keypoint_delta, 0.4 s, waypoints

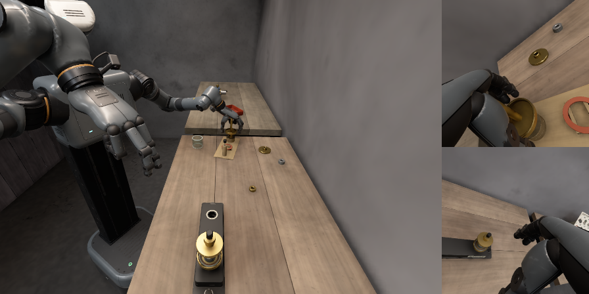R -171 224 327, 0 100 0, 84 0 -54, 96, tips 17 -13 122, 29 106 123, 6 107 125, -13 40 67. L 69 494 984, 3 100 1, -100 3 -7, 75, tips 17 -1 123, 28 -92 125, 6 -93 125, -13 -40 67. Base. Camera 564, 1 52 85, 100 -2 0

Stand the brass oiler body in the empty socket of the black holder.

R500500500t500500500r500500500 L500502500506499500492499499t500493500i500504500m500505500r500500500 B500500500
